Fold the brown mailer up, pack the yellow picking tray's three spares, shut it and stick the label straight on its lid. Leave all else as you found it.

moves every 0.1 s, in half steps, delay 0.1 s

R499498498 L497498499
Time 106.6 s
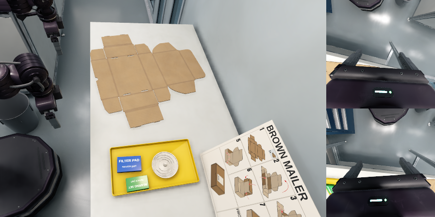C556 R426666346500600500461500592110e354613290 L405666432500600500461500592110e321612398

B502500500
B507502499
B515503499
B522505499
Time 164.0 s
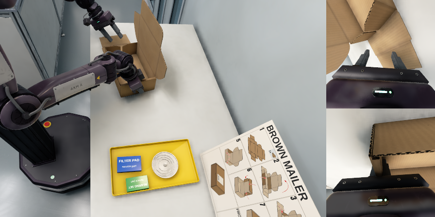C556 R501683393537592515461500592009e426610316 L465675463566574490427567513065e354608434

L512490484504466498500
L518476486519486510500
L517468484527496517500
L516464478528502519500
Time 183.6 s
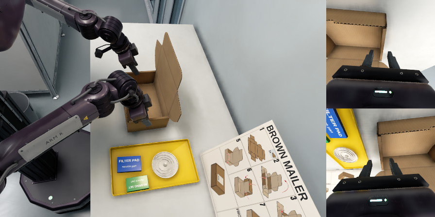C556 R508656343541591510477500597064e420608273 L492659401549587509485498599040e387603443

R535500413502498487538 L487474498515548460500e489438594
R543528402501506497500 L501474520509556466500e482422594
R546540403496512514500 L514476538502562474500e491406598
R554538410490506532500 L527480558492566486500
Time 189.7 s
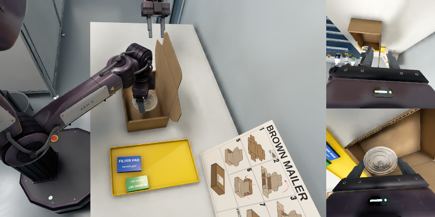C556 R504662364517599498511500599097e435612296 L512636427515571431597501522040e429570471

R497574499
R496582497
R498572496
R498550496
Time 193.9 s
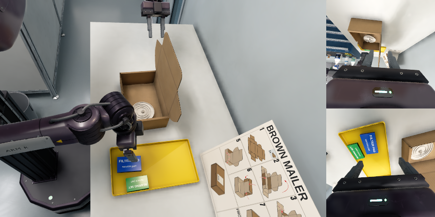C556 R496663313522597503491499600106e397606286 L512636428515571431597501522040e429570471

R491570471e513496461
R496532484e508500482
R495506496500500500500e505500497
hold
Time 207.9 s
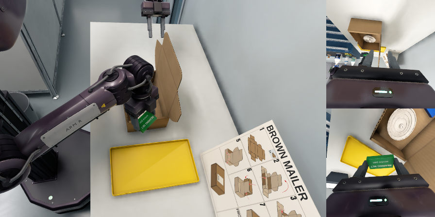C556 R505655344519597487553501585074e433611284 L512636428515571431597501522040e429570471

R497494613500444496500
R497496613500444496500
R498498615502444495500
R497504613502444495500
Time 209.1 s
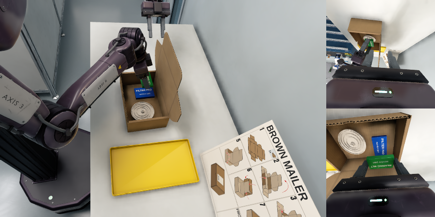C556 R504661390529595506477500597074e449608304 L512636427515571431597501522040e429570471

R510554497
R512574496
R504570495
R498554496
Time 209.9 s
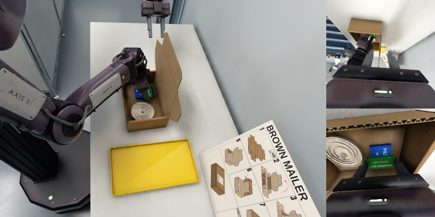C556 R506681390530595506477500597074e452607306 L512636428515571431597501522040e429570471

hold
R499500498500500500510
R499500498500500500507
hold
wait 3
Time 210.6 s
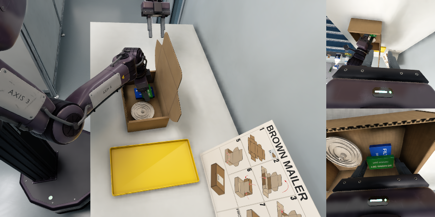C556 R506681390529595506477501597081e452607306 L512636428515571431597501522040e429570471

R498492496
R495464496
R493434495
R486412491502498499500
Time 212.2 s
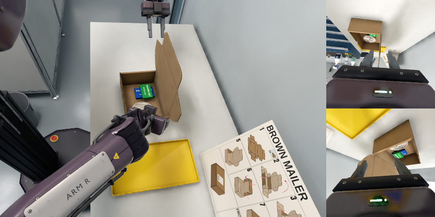C556 R516648335524577559404512524081e454570239 L512636427515571431597501522040e429570471

R568452475507442512500
R562460506511450517500e608502583 L498508492
R551474532514462518500e612492599 L498520479500498500500e507504496
R531496540509478513500e581494584 L498528471e508506494
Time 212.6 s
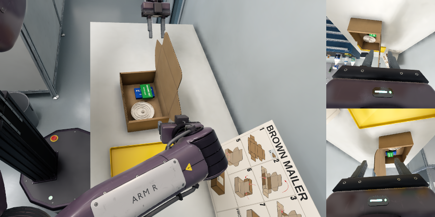C556 R530639331490573568401502484081e475570254 L512638426515571431597501522040e429571470

R504518541503492505500 L498528471
R491522525500498500500 L497518477
R492508506
R496500500
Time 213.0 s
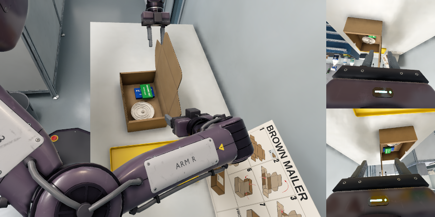C556 R532642338482570569403499477081e479571260 L513643421515571431597501523040e430572469

hold
hold
hold
hold
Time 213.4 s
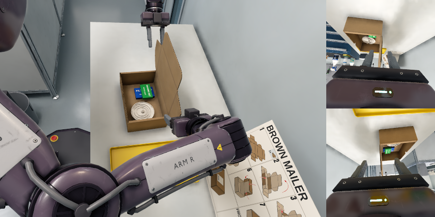C556 R532642338483571569403499477081e479571260 L513643421516571431597501523040e430572469

R496498500 L494498501
hold
hold
hold
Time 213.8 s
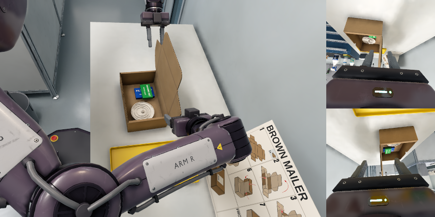C556 R532642338483571569403499477081e479571260 L512643421516571431597501523040e429572469

R498498501500500500460 L499498498500500500460
R498498501500500500460
R497498499500500500460
L496498500
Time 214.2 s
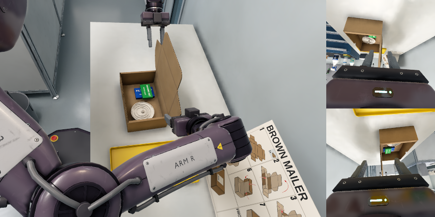C556 R532642338483571569403498477081e479571260 L513643421515571431597501523037e430572469

hold
R497498499500500500460
R497500499500500500460
R497500499500500500460
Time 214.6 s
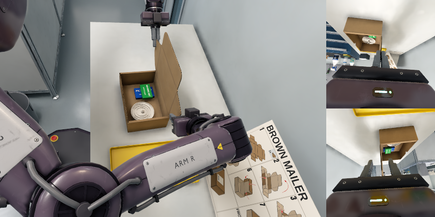C556 R532642338483571569403498477041e479571261 L512643421516571431597501523002e429572469

hold
hold
hold
hold
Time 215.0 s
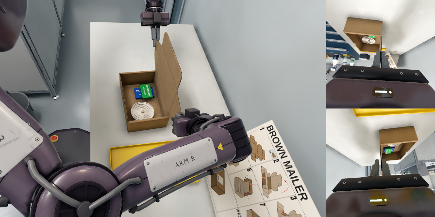C556 R532643338482571569403498477002e479571261 L512643421516571431597501523002e429572469

hold
R491498500499510498500 L492500498500490500500
R483498498499524498500 L486500494500476500500
R473500496501538497500 L475500491501462497500
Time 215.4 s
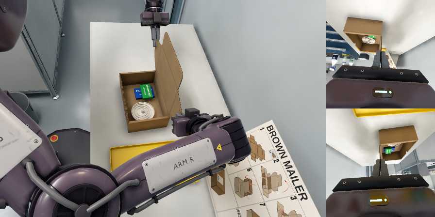C556 R532643338485571569402499480002e478572259 L512643421517571432597501526002e427573470

R465500498502550495500 L467502486500450496500
R462500502503560496500 L466502482500440496500
R463500506503566496500 L467502477498434496500
R465502514504568495500 L472502472498432496500
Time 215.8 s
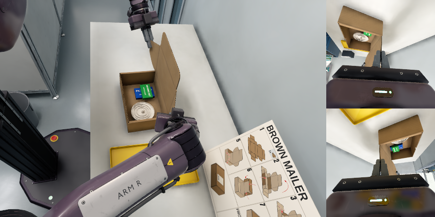C556 R525643338518570569403502523002e456573241 L506643418547570446577498564002e401573476

R466502518506568494500 L476504468499434494500
R467502522506566494500 L479504466497434490500
R468502524508564494500e458546515 L480504463494434489500
R468504526510562490500e454568536 L485504463494438489500
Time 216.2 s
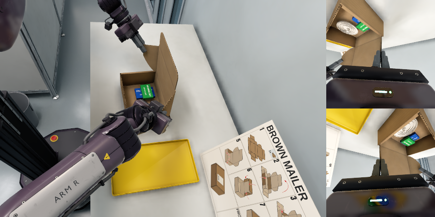C556 R518643341553567552428505569002e444579240 L501643412571566478534495594002e390579471

R473506526512556489500e435594562 L488504465495444487500e468598410
R476510524511550487500e419606586 L488510468493450483500e463606379
R480516522514546484500e428594599 L489516472494454480500e475592373
R484520520516538478500 L492520477496460475500e494566390
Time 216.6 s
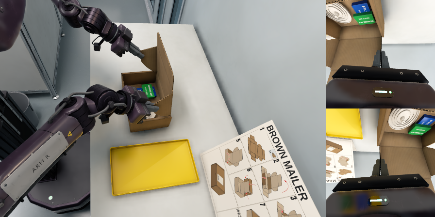C556 R512645346576558529463502593002e429599257 L498645405581558508492498600002e384600448

R491524516514528472500 L495524482498470467500
R495528512513520466500 L499528489501480463500
R499530507512510462500 L502532495504488461500
R502532504511504460500 L501534497506496460500
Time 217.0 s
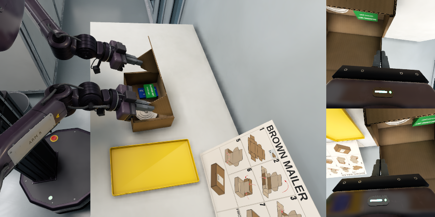C556 R511651349592536517482497598002e423607270 L498651402590536526472503596002e384607432

R503534501509502461500 L502536499509498461500
R501532502508500464500 L502534499508500464500
R501528502506500469500 L502530499506500469500
R499518503505500479500 L500520500503500480500
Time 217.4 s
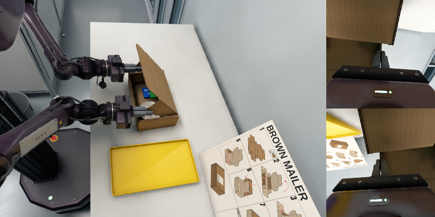C556 R512658349598506519482495598002e422611282 L499658402596506528472504596002e389611421

L497510499501500493500
hold
hold
R497500499
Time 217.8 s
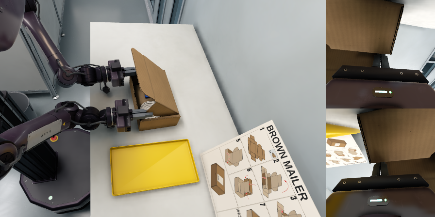C556 R512660349598500518482495598002e422611285 L499660402596500528472505596002e391611419

L497498499500500500500
hold
hold
L498500501
L498500501499500498540
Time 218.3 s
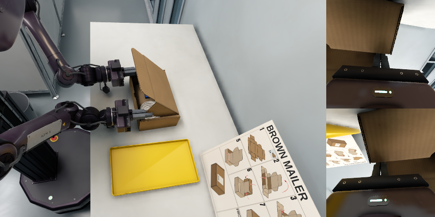C556 R512660349598500519481495598002e422611285 L499660402596500528472505596002e390611419

L498500501500500500540
L498498501500500500540
L497498499499500498540
L499498498500500500532
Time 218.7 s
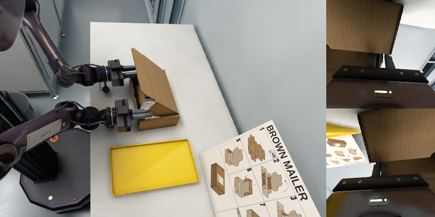C556 R512660349598500519481495598002e422611285 L499660402596500528472505596037e390611419

L500498500500500500500
L498498501
hold
L483498498501500502500
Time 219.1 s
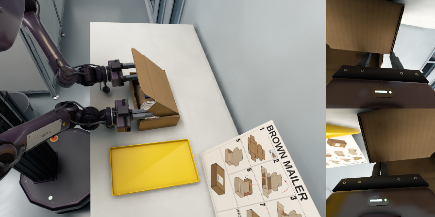C556 R512660349598500519481495598002e422611285 L499660402596500528472505596055e390611419

L449494493505502504500
L431482498510504510500
L450458522521510523500
L478436544531514533500
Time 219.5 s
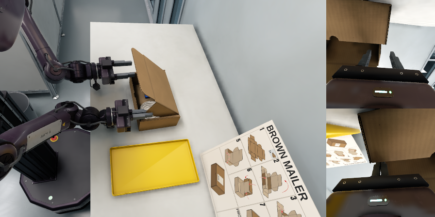C556 R512660349598500519481495598002e422611285 L488655403597507525476494597055e381607430

L498424551538518537500
L512418548545522537500e505430624
L534412538548526531500
L552414525547528525500
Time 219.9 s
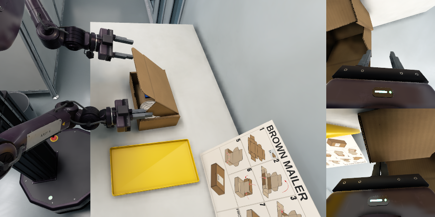C556 R512660350598500519482495598002e422611285 L491638414595528515498458591055e381592457

L564422500549530524500
L568436475549530528500
L564454446546526535500
L554468423542524541500
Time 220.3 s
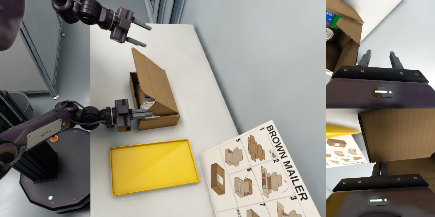C556 R512660350598500519481495598002e422611285 L506624409589545507529432567055e393590462

L537476403536530542500
L519480390528540540500
L499484396517544532500e504570393
L484488411507544526500e461580346
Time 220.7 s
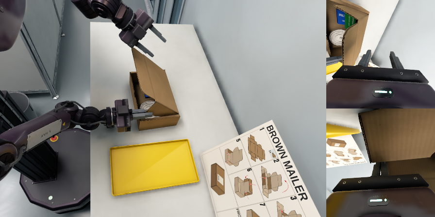C556 R512660349598500519481495598002e422611285 L512619387573568496564433538055e405603446

L474498426502540521500e453564335
L466518441500532516500e457536373
L465530455498522510500e467514434
L471530475500510504500
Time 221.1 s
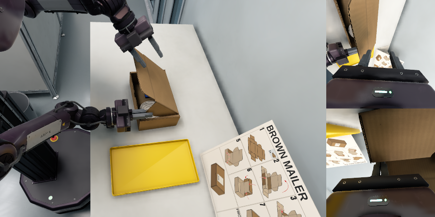C556 R512660349598500519481495598002e422611285 L505622374561577481579442520055e396612421

L474526489501502502500
L475530495503498501500
L478538493505496502500
L483550493511494503500
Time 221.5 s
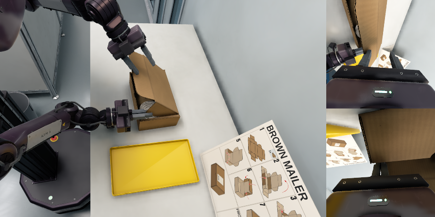C556 R512660349598500519481495598002e422611285 L501629372561578483579442519054e398608434

L491560496514490504500
L504562503514488504500
L514556504515488503500
L519544506516490505500
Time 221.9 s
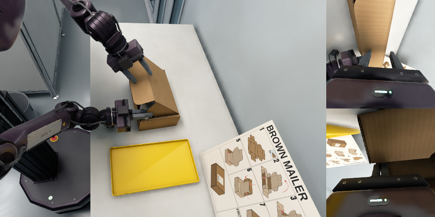C556 R512660349598500519481495598002e422611285 L502641372559580496579442519054e414602445

L519532506514490504500
L517524507513490502500
L516520505513492502500
L508520502511492503500
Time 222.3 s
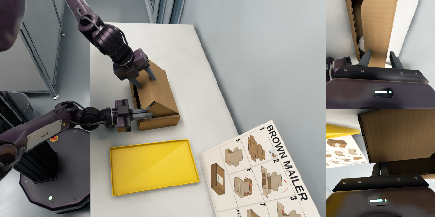C556 R512660349598501519481495598002e422611285 L506646373557582508580443519055e423601442

L501516502507494501500
L498508501504496500500
hold
hold
